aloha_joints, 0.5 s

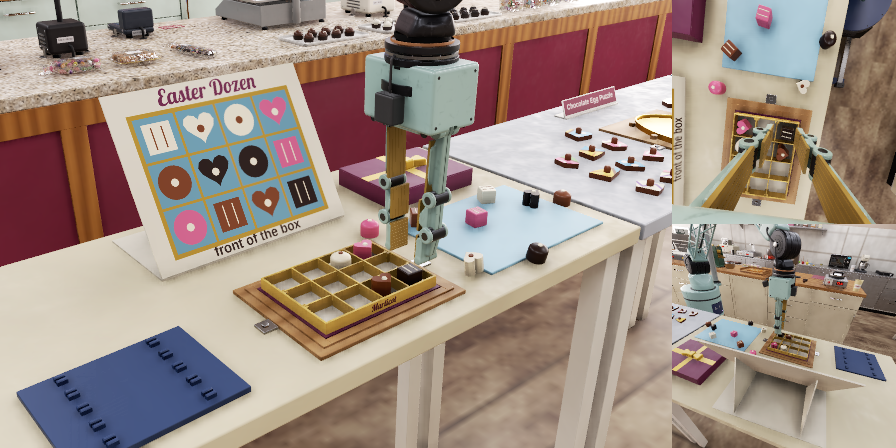R joints 24 45 82 0 53 155, 847 -367 78, 1 0 -100, -2 100 0, 42. Torso joints 41. Base. Camera 1464 247 503, -56 -71 -42, -78 62 0
[0.423, 0.778, 1.432, 0.004, 0.921, 2.702, 0.24, 0.041, 0.000, 0.000, 0.000]

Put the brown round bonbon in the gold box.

[0.496, 0.653, 1.706, 0.000, 0.782, 2.559, 0.24, 0.041, 0.000, 0.000, 0.000]
